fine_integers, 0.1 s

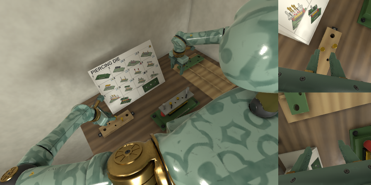R 564 -159 115, 0 0 -100, -97 -26 0, 68. L 424 308 87, 22 -45 -86, -90 -43 -1, 26. Base. Camera -12 215 779, 60 -12 -79, -33 -94 -12
56383,-15932,11496,24936,-19108,18,6791,42444,30808,8714,23631,-14918,6419,2621,0,0,0

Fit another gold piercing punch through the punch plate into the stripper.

56402,-15940,11473,24938,-19109,6,6791,43338,29968,9030,23179,-18309,3251,2621,0,1,1
